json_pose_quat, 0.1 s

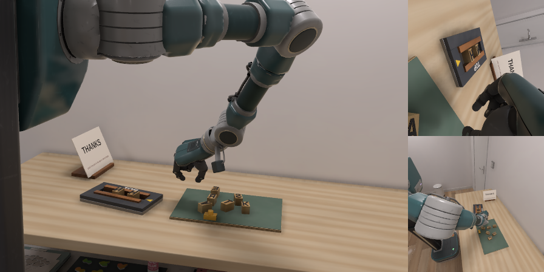R 577 -163 928, 56 4 -83, -6 100 1, 14, tips 15 26 124, 15 68 125, 7 43 74, -10 40 66, -21 39 59. Base. Camera -622 -398 1363, 95 16 -25, 18 -98 5
{"arm": {"position": [0.577, -0.163, 0.928], "rotation": [0.291, -0.026, 0.956, 0.011], "gripper": 0.014, "thumb": [0.015, 0.026, 0.124], "index": [0.015, 0.068, 0.125], "middle": [0.007, 0.043, 0.074], "ring": [-0.010, 0.040, 0.066], "little": [-0.021, 0.039, 0.059]}, "base": [0.000, 0.000, 0.000]}

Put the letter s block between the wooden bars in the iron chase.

{"arm": {"position": [0.587, -0.211, 0.927], "rotation": [0.288, -0.065, 0.955, 0.018], "thumb": [0.016, 0.026, 0.124], "index": [0.015, 0.067, 0.125], "middle": [0.007, 0.043, 0.075], "ring": [-0.010, 0.040, 0.065], "little": [-0.021, 0.040, 0.059]}}
